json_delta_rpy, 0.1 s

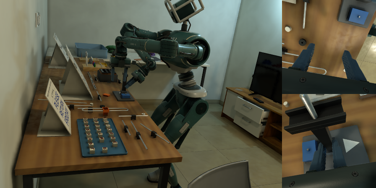R 380 19 75, 72 0 -69, -1 -100 0, 15. L 468 152 155, 0 -1 -100, -100 0 0, 59. Base. Camera 798 1496 509, -32 -90 -30, -95 30 11

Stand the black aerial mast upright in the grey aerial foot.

{"right": {"position": {"x": 0.1, "y": 0.0, "z": -0.4}, "rotation": {"roll": 0.1, "pitch": 0.1, "yaw": -0.1}, "grip": 0.00}}
